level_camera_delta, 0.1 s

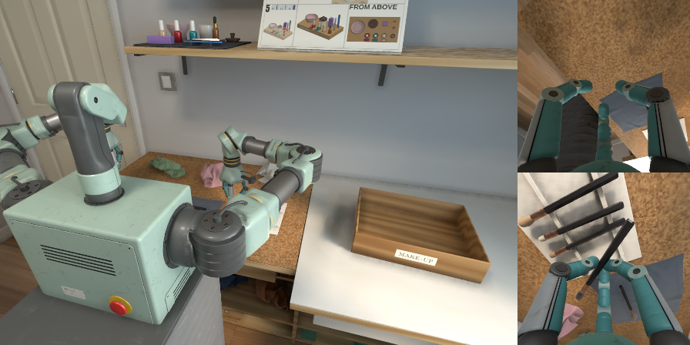R -89 595 888, 0 100 0, -92 0 -38, 5, tips 0 -17 147, 6 4 146, -6 4 145. L -539 495 934, 0 100 0, 26 -1 97, 40, tips 0 28 147, 24 -14 146, -24 -14 146. Base. Camera 666, 0 47 88, 100 -1 0

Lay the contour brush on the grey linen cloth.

R464499506500480501495t500511494i489492492m512492492 L500500500t500500501i500500500m500500500
